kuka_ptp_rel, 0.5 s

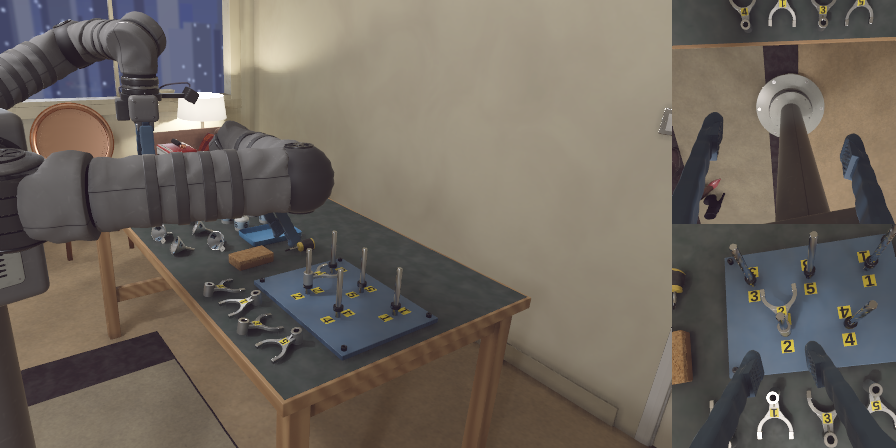R joints 93 35 -96 109 -150 99 56, 605 -136 986, 50 -8 -86, -17 -99 0, 46. L joints 114 14 -84 113 -101 112 -140, 339 -32 1139, 0 0 -100, -40 -92 0, 124. Camera -141 -926 1436, 71 61 -36, 67 -74 5

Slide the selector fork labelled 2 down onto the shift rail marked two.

END
